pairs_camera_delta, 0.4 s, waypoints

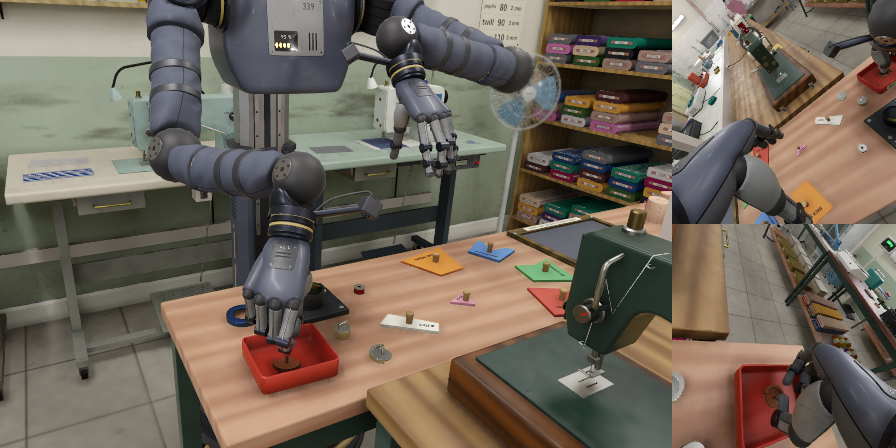R -60 157 684, -4 93 36, -17 35 -92, 4, tips 17 33 106, 18 61 108, 6 44 73, -10 41 64, -21 39 58. L 132 -108 898, -4 93 37, -44 -34 83, 96, tips 15 12 123, 21 -106 124, 4 -106 125, -13 -107 122, -28 -104 102. Camera 434, 4 -93 -36

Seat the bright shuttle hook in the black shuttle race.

R: position x=+53 y=-26 z=+4 rotation rx=-0.1 ry=+1.2 rz=+0.3 grip=+1 thumb thumb_x=+0 thumb_y=+0 thumb_z=+1 index index_x=+0 index_y=+0 index_z=+0 middle middle_x=+0 middle_y=+0 middle_z=+1 ring ring_x=+0 ring_y=+0 ring_z=+1 little little_x=+0 little_y=+0 little_z=+1 | L: position x=+0 y=+0 z=+0
